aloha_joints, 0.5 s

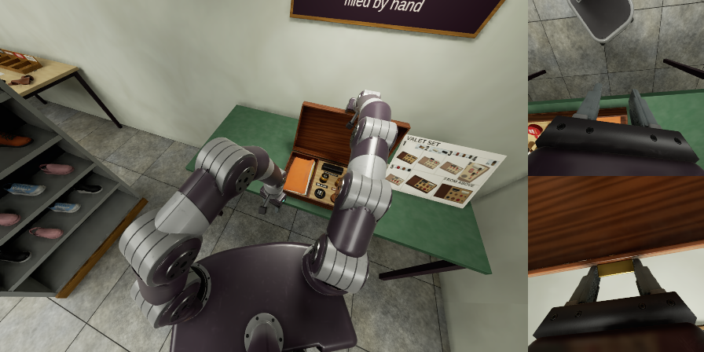R joints 30 53 13 43 0 22 0, 689 -550 1159, 66 -37 -66, 50 87 0, 60. L joints -46 25 37 88 0 29 0, 336 -94 976, 1 -1 -100, 71 70 0, 49. Torso joints 807. Base. Head -8 55. Camera 15 -14 1672, 57 -8 -82, -14 -99 0
[-0.797, 0.439, 0.648, 1.532, -0.001, 0.509, 0.007, 0.52, 0.520, 0.918, 0.228, 0.746, 0.001, 0.391, -0.003, 0.64, 0.807, 0.000, 0.000, 0.000, -0.140, 0.960]

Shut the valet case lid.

[-0.795, 0.437, 0.650, 1.534, 0.000, 0.507, 0.004, 0.52, 0.516, 0.648, 0.387, 1.013, -0.010, 0.240, 0.014, 0.55, 0.807, 0.000, 0.000, 0.000, -0.140, 0.960]
